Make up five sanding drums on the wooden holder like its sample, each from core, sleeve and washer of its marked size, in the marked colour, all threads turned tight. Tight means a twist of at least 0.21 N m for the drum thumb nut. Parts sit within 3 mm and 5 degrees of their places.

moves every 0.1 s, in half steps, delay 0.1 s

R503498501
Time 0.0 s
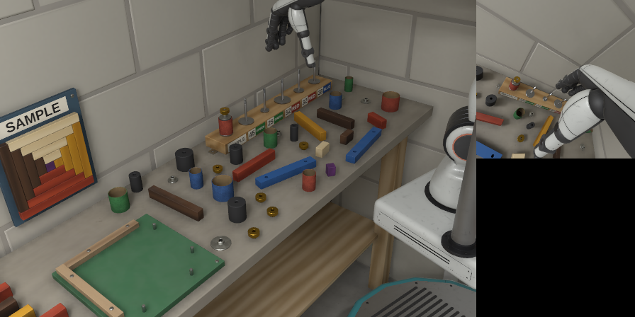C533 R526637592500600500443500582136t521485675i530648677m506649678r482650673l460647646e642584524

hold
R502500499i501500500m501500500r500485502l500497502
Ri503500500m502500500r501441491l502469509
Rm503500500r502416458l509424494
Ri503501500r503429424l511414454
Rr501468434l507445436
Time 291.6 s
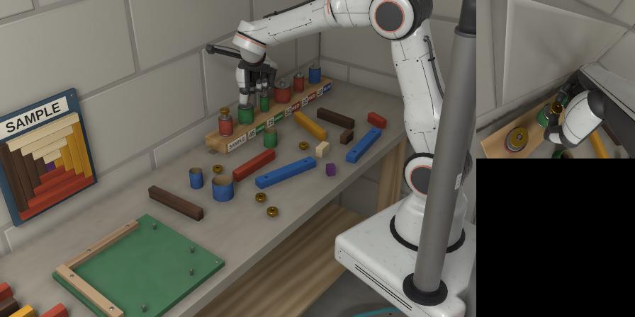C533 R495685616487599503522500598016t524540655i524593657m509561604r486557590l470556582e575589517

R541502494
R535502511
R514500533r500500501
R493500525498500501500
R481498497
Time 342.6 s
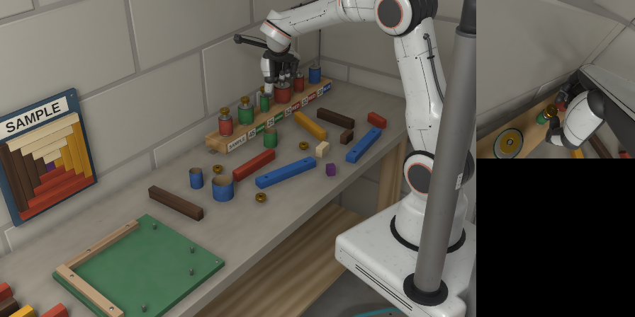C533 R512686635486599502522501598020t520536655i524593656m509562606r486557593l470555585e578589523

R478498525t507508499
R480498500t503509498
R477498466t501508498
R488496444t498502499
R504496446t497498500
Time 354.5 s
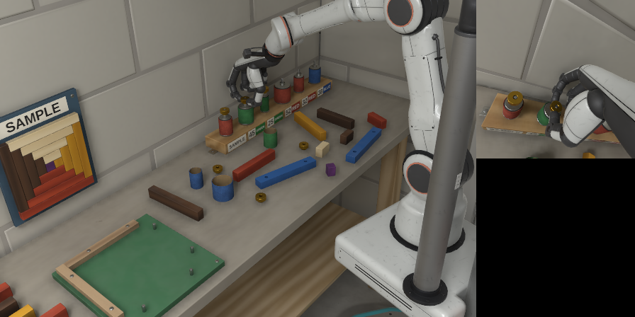C533 R495687616487599493451500587006t523546653i535585656m509562596r486558586l470557578e583587518

R500498496502528499500m500500496r500501496l500501497
R501498497502528499500t507520491i495478488m500500496r499501496l500501497
R501496497500528500500
R502498499500528500500m500502498r499502498l500501498
R504498498499528498500
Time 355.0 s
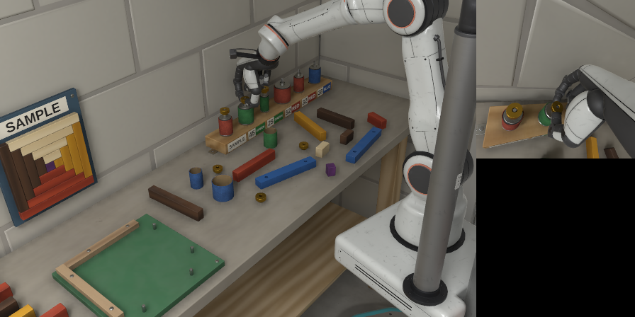C533 R494686616485599496476500597006t519547653i529586657m509562591r486559580l469559573e582587515

R504498498500496500500t512520491i501478488m500502499r500502499
hold
hold
hold
hold
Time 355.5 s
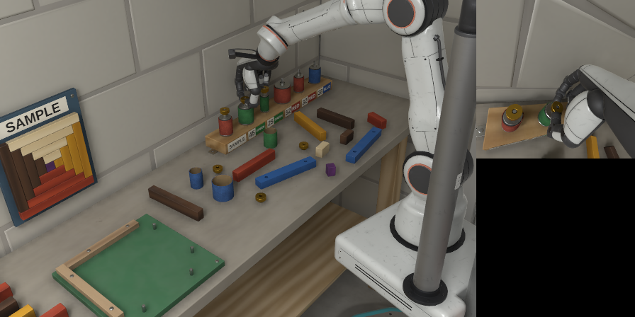C533 R494686616485599497475500597007t521546653i528586657m509564589r486561580l469559572e582587515

Rt509517493i501481490
Rt504507498i500493497
Rt500499500i500500501
Rt500499500i500501500
Rt501498500i500501500
Rt501498500i500501499
R502498499t501495501i500505499m500499502r500499501l500499501
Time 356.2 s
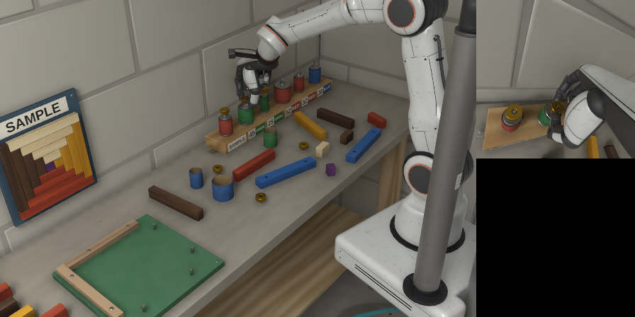C533 R495686616486599497476500597011t520544653i528588658m509564589r486561580l469559572e582587515

Rt502495501i497506499m500499507r500498506l501498505
Rt503497501i496505499m500499508r500498505l500498504
Rt503500500i497501499m500500509r500498509l501498508
Ri499499500m500500508l500499505
Rt501501500m500499507r500499506l501500504
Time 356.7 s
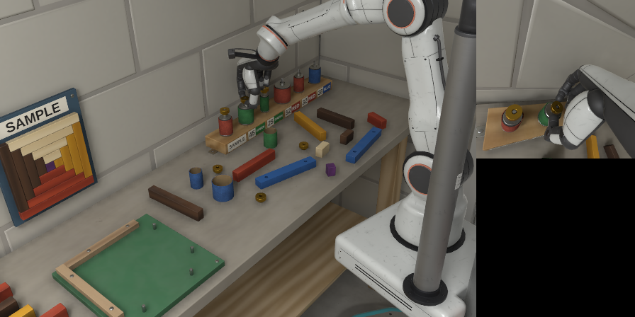C533 R495686616486599497476500597018t523539654i525594656m509563599r486558588l469556579e582587515

Rl501500502
Rr500500503l501500502
Rl500500502
R502496499t500498500i499503500m500500501l500499502
R502482499t500497500
R503466497500502500500
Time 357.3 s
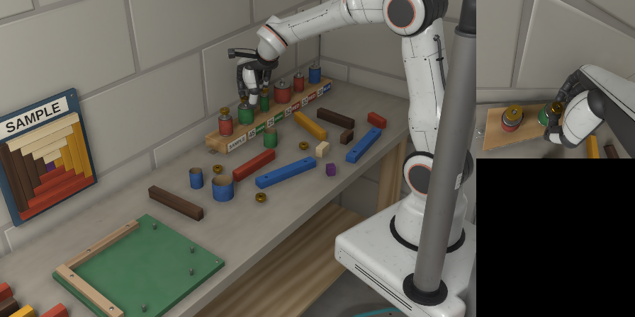C533 R495686616486599496476500597018t524539654i524595657m509562605r486557593l469556584e582587515

R505462481500506500500
R506466463500508500500
R505478439500514500500
R506492422500520500500
R507504408499524498500
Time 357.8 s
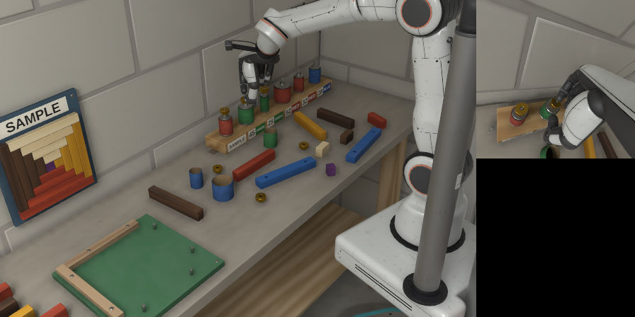C533 R495678606484599498486500599021t524537654i524596657m509562606r486557593l469555584e586585509

R508512406497528499500
R508518406497532499500
R508520406497534497500
R507520408497534497500
R508522410497534497500
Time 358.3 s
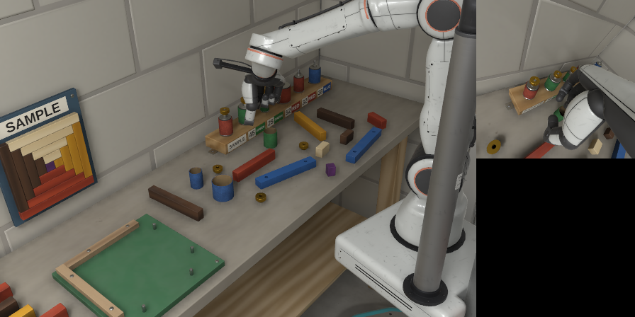C533 R497682581484599503516499599021t524537654i524596657m509562606r486557593l469555584e593583500

R508522410497534497500
R506522411497534499500
R506524411496536500500
R509524412495534498500
R508526410495532498500
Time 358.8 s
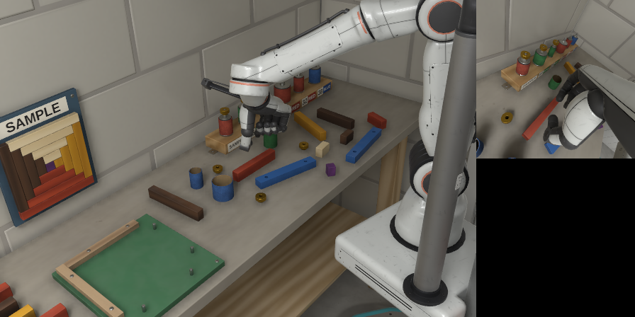C533 R499687557485599508548500588021t524537654i524596657m509562606r486557593l469555584e590583499

R506526406495532498500
R507528413495528498500
R507528419495524498500
R507530430496518500500
R505530444497514499500
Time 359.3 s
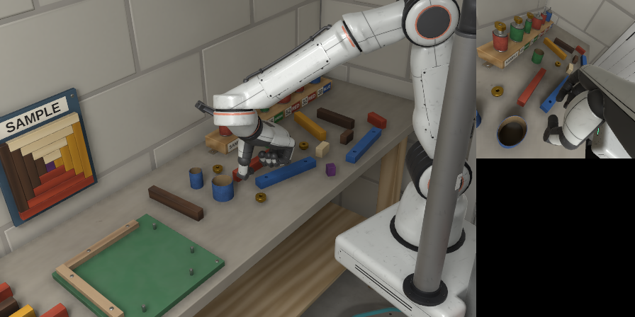C533 R501695533488599511570500572021t524537654i524596657m509562606r486557593l469555584e581585497

R504528464497510499500
R501524478496506500500
R504514490
R503504497
hold
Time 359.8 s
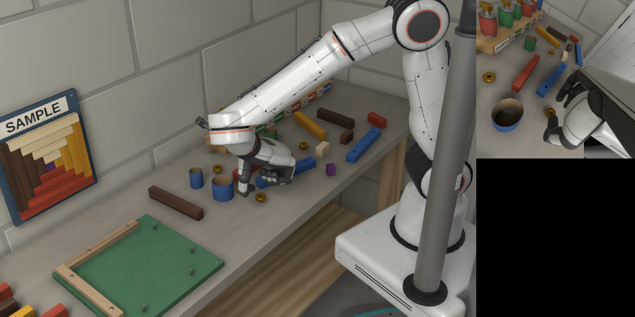C533 R501701525490599511574501567021t524537654i524596657m509562606r486557593l469555584e576586495

hold
R503500501
R505502502
R505506502
R503508501
R503510501
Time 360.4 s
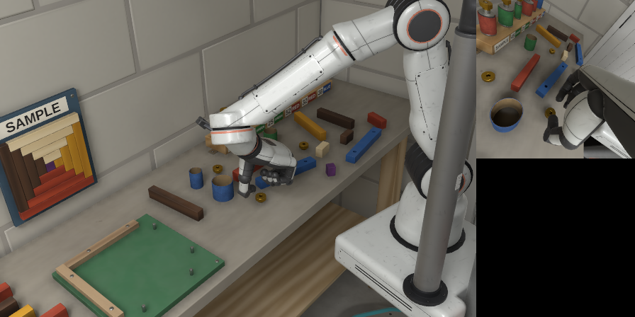C533 R502701526489599510574501567021t524537654i524596657m509562606r486557593l469555584e576586496

R503510501
R502510499
R502510499
R503510501
R503508501
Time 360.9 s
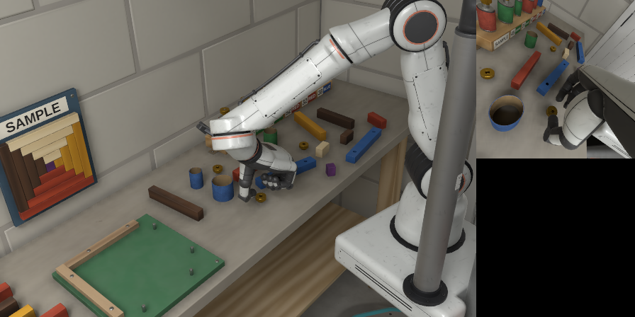C533 R502704526490599510574501567021t524537654i524596657m509562606r486557593l469555584e575586495

R501508502
R500510500
R502510499
R503510501
R503510501
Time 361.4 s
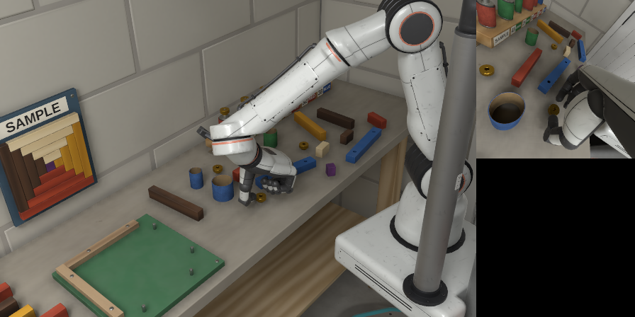C533 R502707526490599510574501567021t524537654i524596657m509562606r486557593l469555584e573587495

R502510499
R502508499
R503508501
R503510501
R503510501
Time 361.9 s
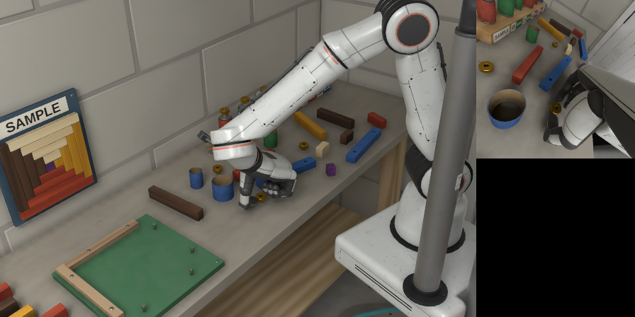C533 R502710526490599510574501567021t524537654i524596657m509562606r486557593l469555584e571587495

R500510500
R500498500
hold
hold
hold
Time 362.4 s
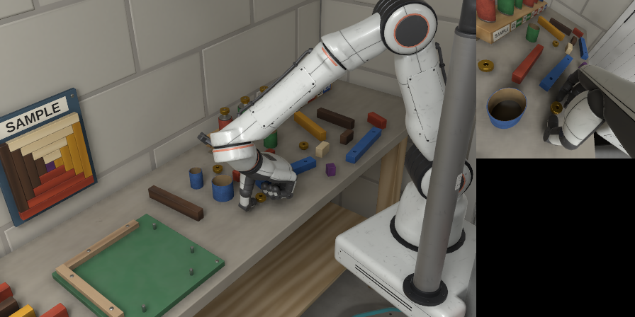C533 R502711526490599510574501567021t524537654i524596656m509562606r486557593l469555584e571587495

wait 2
Rt500506500i500496500
Rt500507500i500495500
hold
Rt500502500i500495500
Ri500495500
Rt500497500i500499500
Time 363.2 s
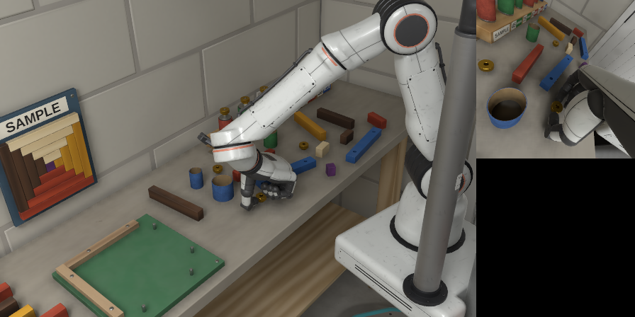C533 R502711526490599510574501567012t524544654i524592657m509562606r486557593l469555584e571587495

Rt500499499i500499499m500500499
Rt501503498i501497498m500500496r500500496l501501497
R502502499t501508498i501492497m500499495l501501496
Rt501507498m500500495r500500496
R501502502i501493498m500500495r500500496l501501496
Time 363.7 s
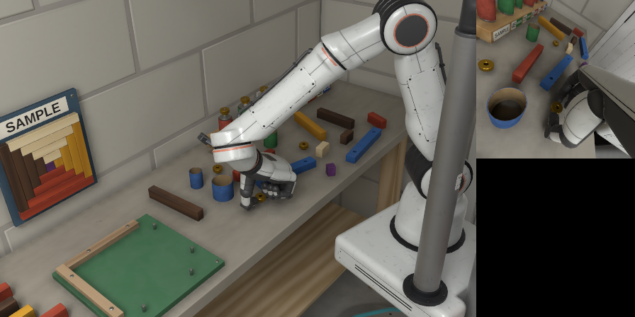C533 R502712525490599510574501567010t524543653i525589656m509562602r486557590l470556582e571587495

Rm500500495r500500496
Rm500500496r500501496l501501497
Rm500500496r500501496l500501497
R502500499m500500496r500501496l500501497
Rm500500496r499501496l500501497
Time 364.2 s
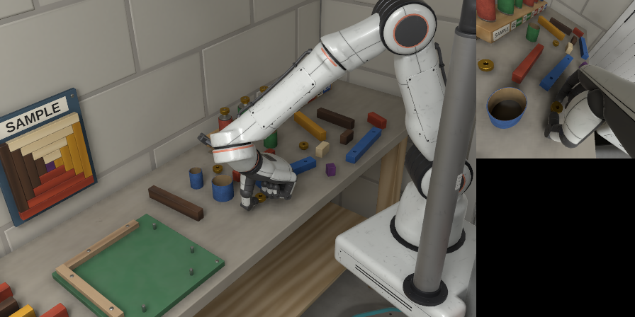C533 R502712526490599510574501567010t524544653i525588656m509562595r486558585l470557577e570588495

hold
R501502502m500501497r499501497l500501498
hold
Rt501506498m500502498r500502498
R503500501
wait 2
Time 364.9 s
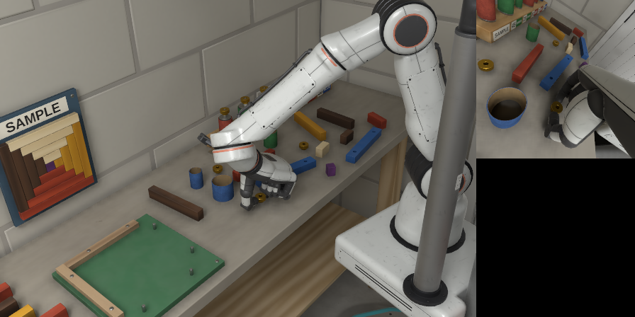C533 R502712526490599510574501567011t524544654i525588656m509564589r486560579l469559573e571588495

R503492501
R501482502
R502474504500498500500
R503470507
R506464519500498500500
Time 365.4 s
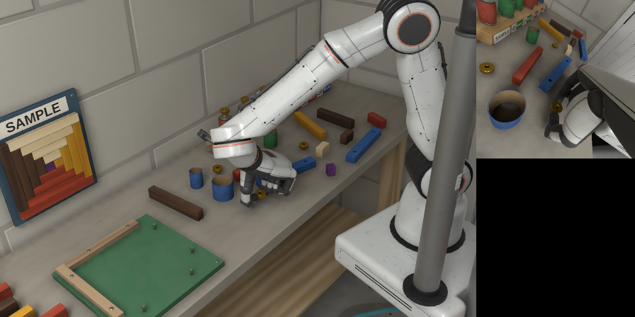C533 R502708526490599510574501568011t524544654i525588656m509564589r486560579l469559573e573587495

R508460536500496500500
R513460557502494499500
R517460577502492499500
R522464593500490500500
R526466608502486499500
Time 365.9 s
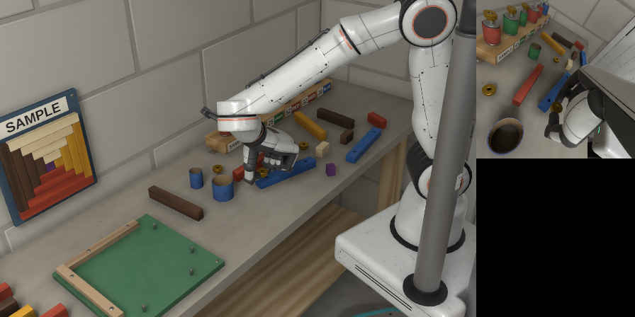C533 R504698538489599509570501571011t524544654i525588656m509564589r486560579l469559573e581585498

R526470615503484501500
R525472615503484501500
R525474617504482500500
R527474617504482500500
R527474617504482500500
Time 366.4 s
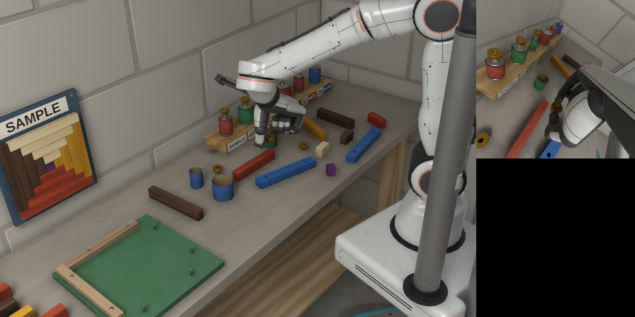C533 R511690569488599506558502581011t524544654i525588656m509564589r486560579l469559573e590583500

R525474615504482500500
R524474614504482500500
R526474613506482500500
R527474617506482500500
R525474617505482502500
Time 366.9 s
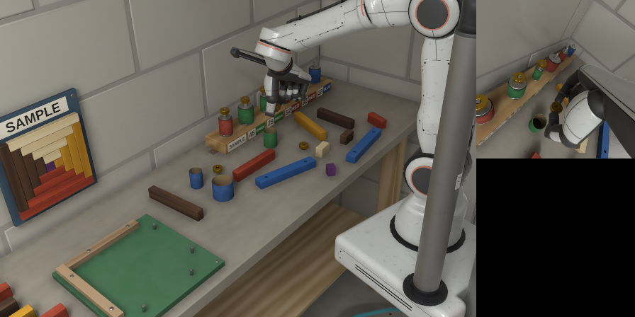C533 R518683604488599504541502591011t524544654i525588656m509564589r486560579l469559573e589584505

R525474617505482502500
R526474615504484500500
R524480609504488500500
R523484605505490502500
R519492587503492503500
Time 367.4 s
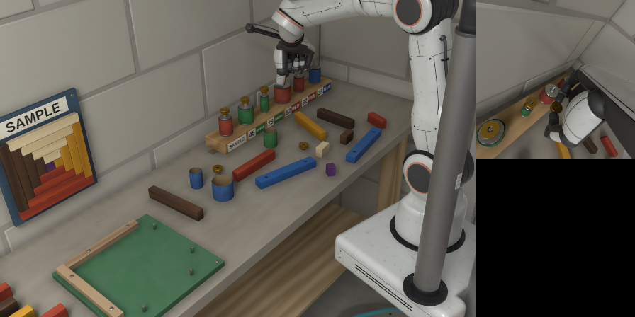C533 R524678632487599502527502596011t524544654i525588656m509564589r486560579l469559573e585586516

R516498569504494500500
R509506548
R504512531503498503500
R504510514
hold
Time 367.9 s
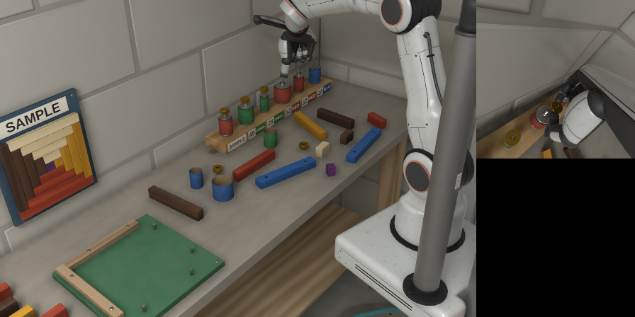C533 R528679649486599502522501598011t524544654i525588656m509564589r486560579l469559573e582590527

hold
hold
R499498498502500499500
hold
R497500497
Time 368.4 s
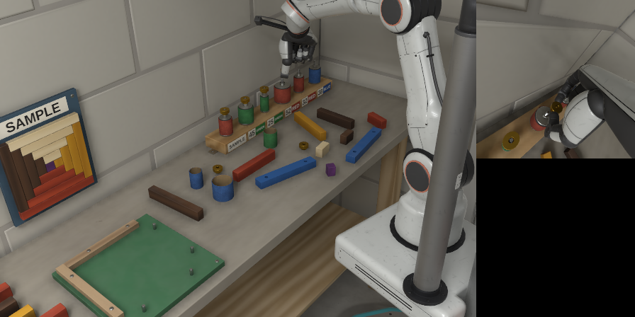C533 R528679650486599503522500598011t524544654i525588656m509564589r486560579l469559573e582590527

R493500494
R491502495
R493502494
R496504495
R498506496
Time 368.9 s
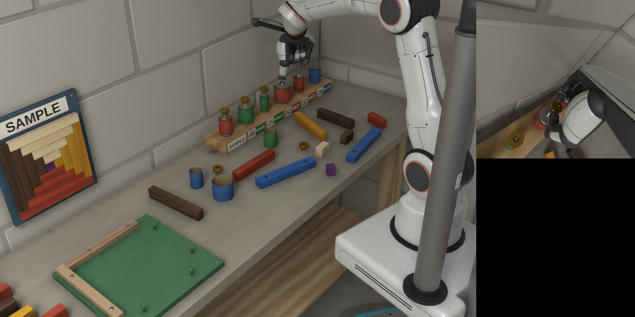C533 R526680649486599503522500598011t524544654i525588656m509564589r486560579l469559573e582590527

R499510498
R500510500
R502508499
R504508498
R502508499
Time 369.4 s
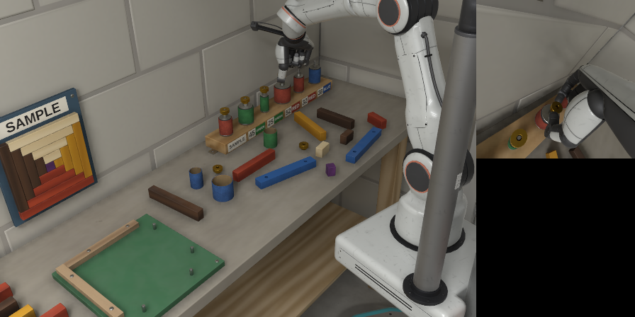C533 R525683649486599503522500598011t524544654i525588656m509564589r486560579l469559573e581590527

R502508499
R501508497
R502508499
hold
hold
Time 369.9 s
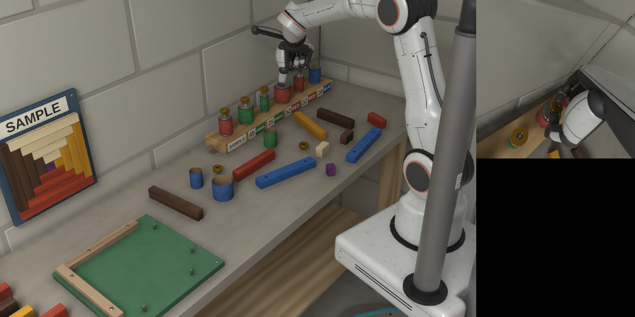C533 R525685649486599503522500598011t524543654i525587656m509564589r486560579l469559573e581591528

R502498499
hold
hold
hold
R502498499
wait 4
Rt500503499i500497499
Rt500499500i500500501
Ri500501500
Rt500499500i500502500
Rt500498500i500503499
Rr501500500l499500500
Rt500498500
Rt500499500i499502500m500499502r500499501l500499501
Rt500501500m500499508r499499505l502498504
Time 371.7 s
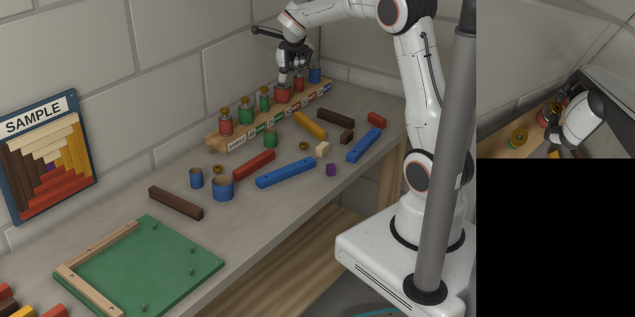C533 R525685649486599503522500598016t524540654i525591656m509564589r487560579l468559573e581591528

Rt500501501m500499508r499498505l502496506
Ri500501501m500500509r500498510l501498507
Rm500500508
Rm500499507r500499506l501500503
R516500496m500499505r500500503l501500502
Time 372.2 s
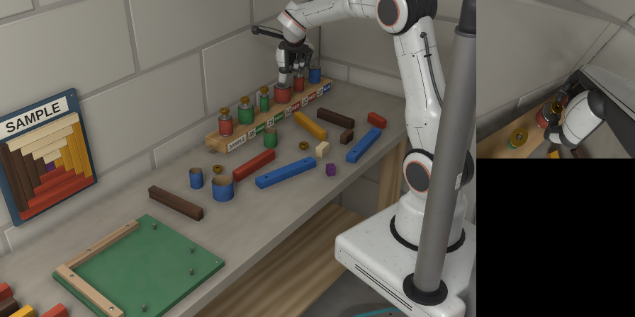C533 R525685649486599503522500598016t524540655i524593657m509562600r486557590l469556580e581591528

R536502493r500500503l500500503
R535502507
R515500531l500500502
R496500528
R483498501
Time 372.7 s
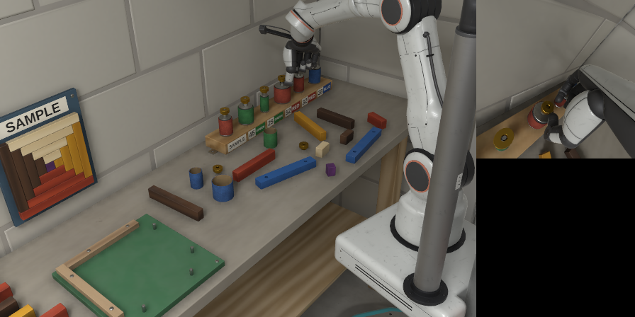C533 R531686652486599503521500598016t524540655i524593657m509561605r486557594l469556584e582591529

R470496491t503502500
R458498498
R460498514t507504500
R471498525t508508498
R480498510t505510498
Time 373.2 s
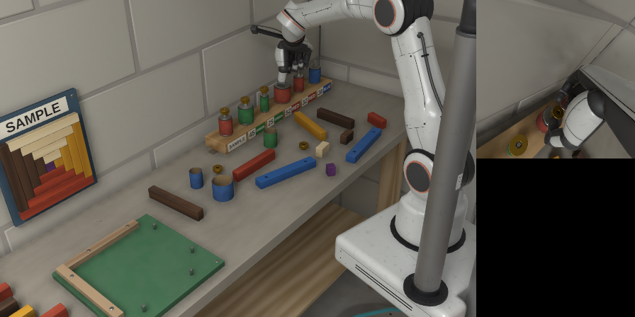C533 R523686653486599503521500598022t523533656i524593657m509561605r486557594l470556584e579592531

R477498477t502509497
R482496451t500505499
R495496441t497499500
R512498462t497496501
R521500493t497496501
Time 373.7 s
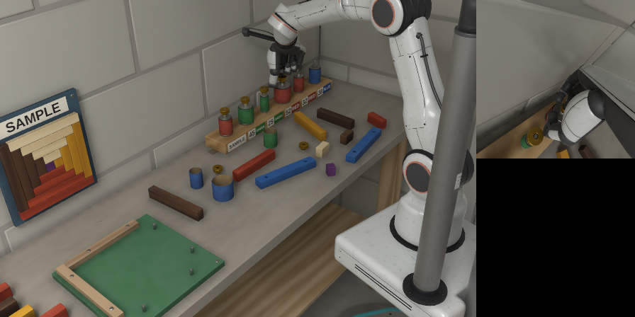C533 R519686646486599504522499598012t527544654i524593657m509561605r486557594l470556584e579591527

R533500506
R543500499
R543502484i499496499
R531502472i500493498
R521500489i500492497
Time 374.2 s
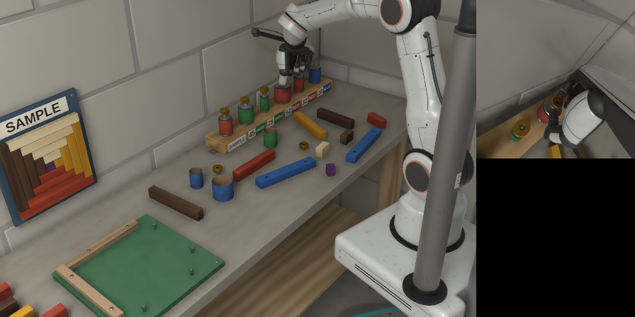C533 R527686645486599503521500598018t524540655i523598658m509561605r486557594l470556584e583588523

R524498520i501492497
R519500546i500494498
R508500555i499500500
R493500535i499502501
R482498503
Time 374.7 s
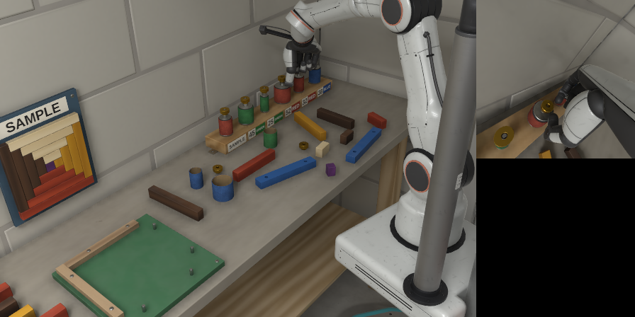C533 R531686652486599503521500598014t524540655i525590655m509561605r486557594l470556584e582591529

R470496491i500502501
R460496497t505502499i500501500
R460498513t507504499
R471498525t508508498
R479498513t505509498
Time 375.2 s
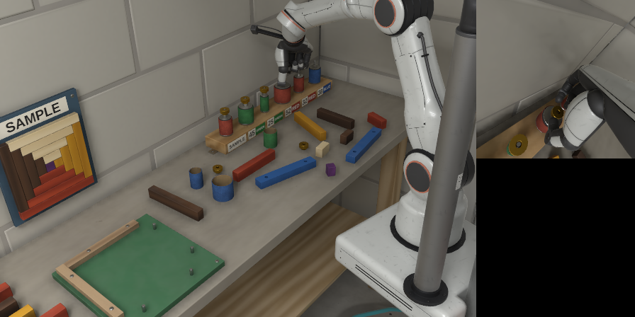C533 R523686652486599503521500598022t523534656i524593656m509561605r486557594l470556584e579592531

R478498479t502508498
R482496451t500503499
R497496441t498499500
R512498460t497497501
R521500493
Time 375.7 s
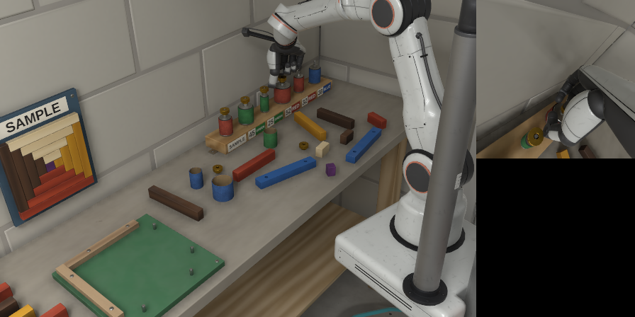C533 R519686646486599504522499598013t527543654i524593656m509561605r486557594l470556584e579591528

R532500508
R543500499
R543500484i499497499
R531502472i500493498
R523500488i501492498
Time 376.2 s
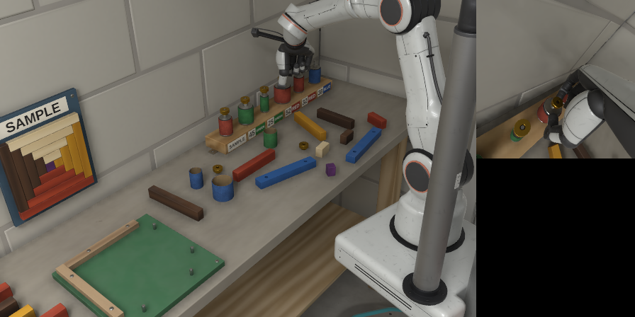C533 R526686645486599503521500598018t525541655i524599658m509561605r486557594l470556584e582589525

R524500520i501491498
R519500546
R505498554i500501500
R493498535
R482498503
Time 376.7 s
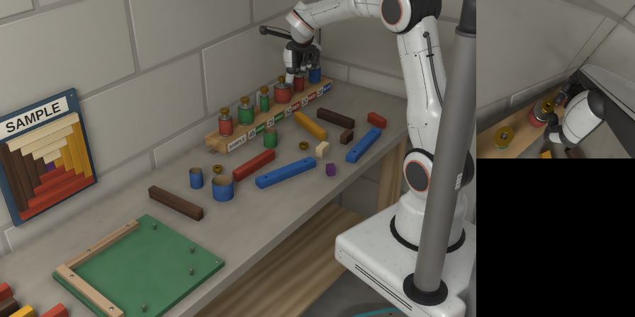C533 R531686652486599503521500598014t524540655i525590656m509561605r486557594l470556584e582591529

R471496493
R460498497t505503500i500501500
R466498506
Rt507508498
Rt505509498
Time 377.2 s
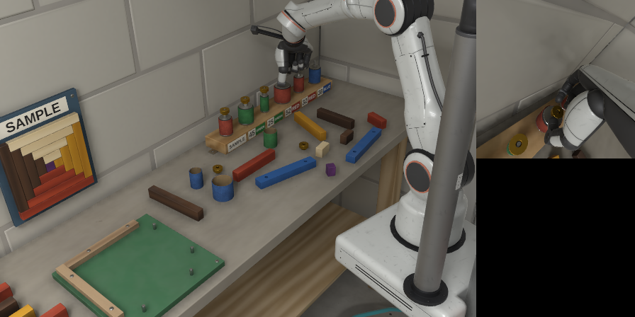C533 R524686652486599503521500598021t523535656i525593656m509561605r486557594l470556584e579592531

R503498501t503508498
Rt501508498
R503496503t499507498
R498496512
R493496520t497507497
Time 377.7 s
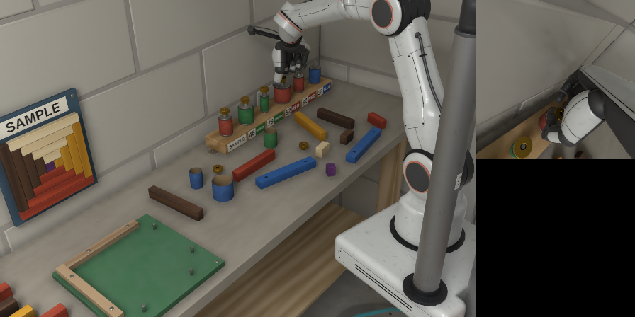C533 R523686652486599503522500598017t528539655i525593656m509561605r486557594l470556584e579593531

R485498500
R478498468t496504498
R486496445t498500499
R500496444t499496501
R516498471t500495502
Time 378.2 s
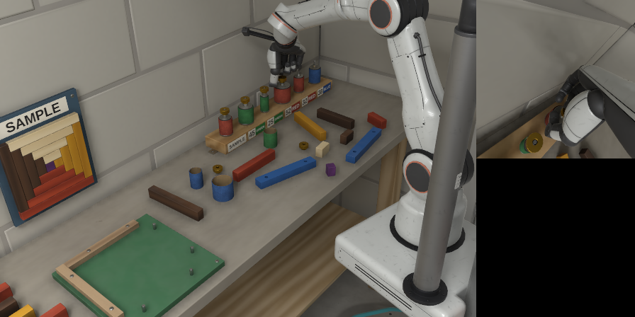C533 R519686649486599504522500598010t524546653i525593656m509561605r486557594l470556584e578592529

R524500501t500496502
R535502507
R545500494i499499500
R541500479i499496499
R528502473i499493498
